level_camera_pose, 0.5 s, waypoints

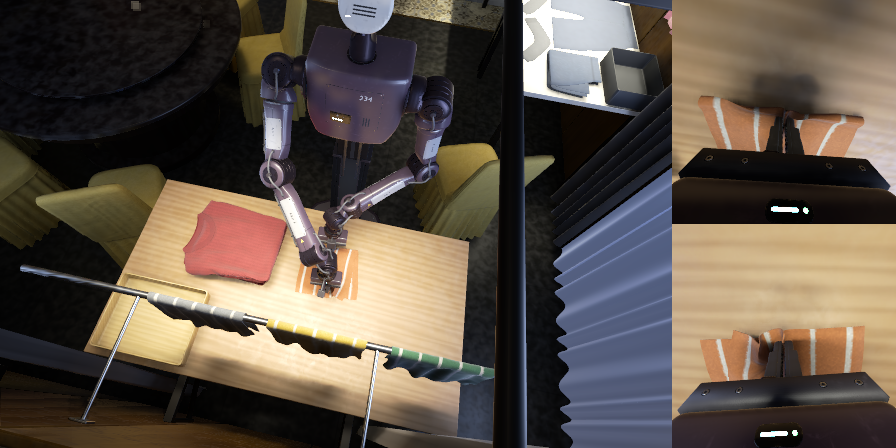R 21 1449 451, -1 99 -14, -99 0 13, 3. L 42 1449 614, -3 98 -18, 99 0 -13, 4. Base. Camera 2265, 4 89 45, 100 -4 0
R505862363499599486401500513003 L510862404497598482599500487004 B500500500

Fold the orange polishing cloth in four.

R505863363498599486401500513005 L511863404498598483599500487006
